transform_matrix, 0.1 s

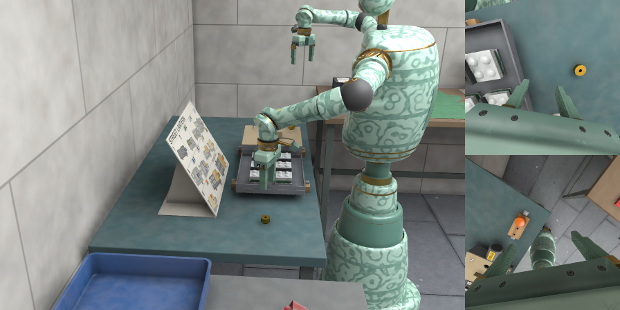R 419 -398 309, 1 0 -100, -50 -87 -1, 110. L 318 514 95, -1 -1 -100, 13 99 -2, 54. Base. Camera -67 1894 792, 32 -86 -39, -94 -35 0
right matrix: 0.866 -0.499 0.009 0.419 -0.500 -0.866 0.004 -0.398 0.006 -0.008 -1.000 0.309; gripper: 0.110
left matrix: -0.991 0.132 -0.008 0.318 0.132 0.991 -0.015 0.514 0.006 -0.015 -1.000 0.095; gripper: 0.054
base: 0.000 0.000 0.000

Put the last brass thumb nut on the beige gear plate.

right matrix: 0.866 -0.499 0.009 0.419 -0.500 -0.866 0.003 -0.398 0.006 -0.007 -1.000 0.309
left matrix: -0.999 -0.042 -0.002 0.308 -0.042 0.999 -0.004 0.561 0.002 -0.004 -1.000 0.083
